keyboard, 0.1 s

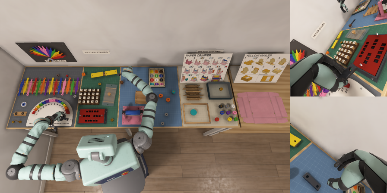R -130 1270 727, 0 100 0, 17 0 99, 30, tips 13 18 104, 20 60 105, 6 61 105. L -635 1221 302, 0 100 0, -31 0 -95, 13, tips 13 -26 104, 21 -51 106, 6 -51 105. Base. Camera 1420, 0 93 37, 100 0 0

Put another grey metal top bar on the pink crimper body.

R> f7 x1 L> x12
